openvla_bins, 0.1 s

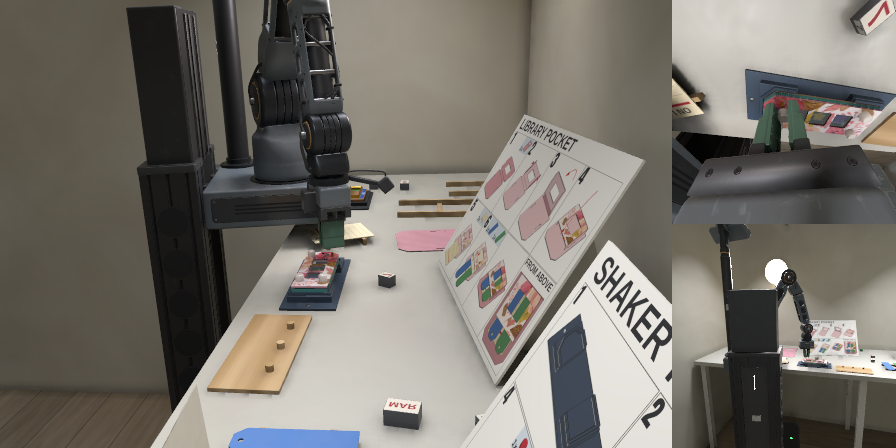R -8 27 1103, 5 96 28, 23 26 -94, 13. Base. Camera 401, -5 -96 -28

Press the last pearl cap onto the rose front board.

128 129 128 128 128 128 0 128 128 128
